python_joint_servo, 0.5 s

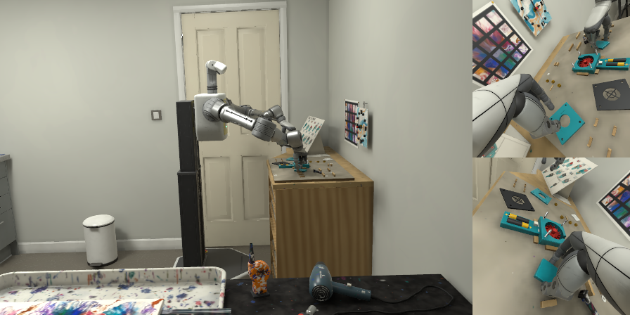R joints 56 58 -78 118 57 -40 17, 567 -116 912, 0 0 -100, 46 89 0, 23, tips 14 23 134, 17 77 135, 7 47 75, -11 44 67. L joints 33 74 -43 136 53 -60 37, 537 252 1023, 0 0 -100, -83 55 0, 12, tips 15 -30 134, 16 -71 135, 7 -47 80, -11 -44 72. Torso joints 797. Base. Camera 313 -2492 1437, -5 98 -18, 100 4 -4
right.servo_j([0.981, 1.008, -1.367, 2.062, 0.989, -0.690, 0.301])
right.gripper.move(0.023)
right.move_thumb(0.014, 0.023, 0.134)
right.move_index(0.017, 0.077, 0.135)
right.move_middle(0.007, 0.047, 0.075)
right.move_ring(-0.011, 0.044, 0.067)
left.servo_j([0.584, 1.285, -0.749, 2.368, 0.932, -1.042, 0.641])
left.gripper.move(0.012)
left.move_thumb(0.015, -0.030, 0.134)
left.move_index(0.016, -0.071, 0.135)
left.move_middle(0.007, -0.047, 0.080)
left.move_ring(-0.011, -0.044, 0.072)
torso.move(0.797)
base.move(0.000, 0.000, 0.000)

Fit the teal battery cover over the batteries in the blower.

right.servo_j([1.012, 1.025, -1.379, 2.081, 1.005, -0.689, 0.314])
right.gripper.move(0.008)
right.move_thumb(0.015, 0.039, 0.130)
right.move_index(0.019, 0.060, 0.131)
right.move_middle(0.007, 0.047, 0.069)
right.move_ring(-0.011, 0.045, 0.062)
left.move_thumb(0.015, -0.031, 0.134)
left.move_ring(-0.011, -0.044, 0.071)
